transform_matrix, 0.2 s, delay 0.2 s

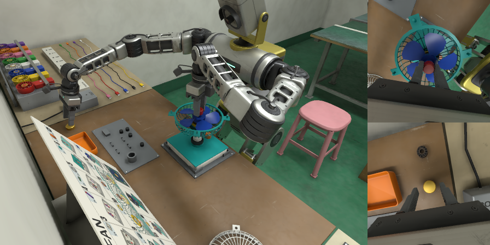R 624 -394 48, 29 0 -96, 1 -100 0, 54. L 275 41 197, 0 0 -100, -96 -29 0, 26. Base. Camera 780 585 718, -49 -61 -62, -79 61 2
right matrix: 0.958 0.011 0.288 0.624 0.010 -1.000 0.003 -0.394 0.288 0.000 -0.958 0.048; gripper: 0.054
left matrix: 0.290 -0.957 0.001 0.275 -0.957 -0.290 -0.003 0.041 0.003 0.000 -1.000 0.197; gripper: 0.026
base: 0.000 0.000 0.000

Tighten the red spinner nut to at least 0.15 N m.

left matrix: 0.290 -0.957 0.002 0.275 -0.957 -0.290 -0.003 0.041 0.003 -0.001 -1.000 0.197; gripper: 0.040
